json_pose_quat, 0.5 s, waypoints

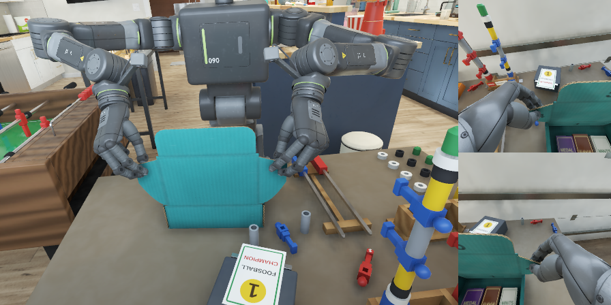R 580 -143 165, 7 50 -86, 94 -31 -11, 0, tips 12 41 123, 18 53 124, 4 55 125, -10 41 58, -21 40 53. L 581 124 164, 7 -50 -86, -94 -31 11, 0, tips 14 -41 124, 27 -51 124, 6 -55 126, -10 -41 58, -21 -40 53. Base. Camera 1037 67 450, -87 -7 -48, -5 100 -5
{"right": {"position": [0.580, -0.143, 0.165], "rotation": [0.191, -0.791, -0.554, -0.177], "gripper": 0.000, "thumb": [0.012, 0.041, 0.123], "index": [0.018, 0.053, 0.124], "middle": [0.004, 0.055, 0.125], "ring": [-0.010, 0.041, 0.058], "little": [-0.021, 0.040, 0.053]}, "left": {"position": [0.581, 0.124, 0.164], "rotation": [0.191, 0.791, -0.553, 0.177], "gripper": 0.000, "thumb": [0.014, -0.041, 0.124], "index": [0.027, -0.051, 0.124], "middle": [0.006, -0.055, 0.126], "ring": [-0.010, -0.041, 0.058], "little": [-0.021, -0.040, 0.053]}, "base": [0.000, 0.000, 0.000]}

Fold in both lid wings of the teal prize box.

{"right": {"position": [0.569, -0.137, 0.166], "rotation": [0.152, -0.880, -0.398, -0.210], "thumb": [0.019, 0.072, 0.106], "index": [0.020, 0.038, 0.117], "middle": [0.005, 0.038, 0.115], "ring": [-0.011, 0.041, 0.057], "little": [-0.022, 0.041, 0.051]}, "left": {"position": [0.569, 0.117, 0.165], "rotation": [0.152, 0.881, -0.396, 0.210], "thumb": [0.020, -0.073, 0.106], "index": [0.020, -0.039, 0.118], "middle": [0.005, -0.037, 0.115], "ring": [-0.010, -0.042, 0.056], "little": [-0.022, -0.041, 0.051]}}
